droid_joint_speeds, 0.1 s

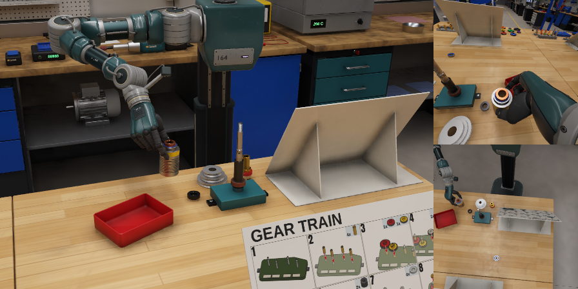R joints 84 88 -99 124 58 -36 76, 486 -262 1000, 14 47 -87, 96 -27 1, 29, tips 16 16 124, 15 76 125, 6 45 63, -10 43 56, -22 42 51. Torso joints 736. Base. Camera 1737 -421 1583, -89 21 -41, 22 97 1

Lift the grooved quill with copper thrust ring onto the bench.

[-0.29, -0.06, -0.15, -0.14, -0.55, 0.31, 0.40, 0.86, 0.000, 0.000, 0.000, 0.000, 0.000, 0.000, 0.000, 0.000, 0.000, 0.000, 0.000, 0.000, 0.000, 0.000, 0.000, 0.000, 0.000, 0.000, 0.00]
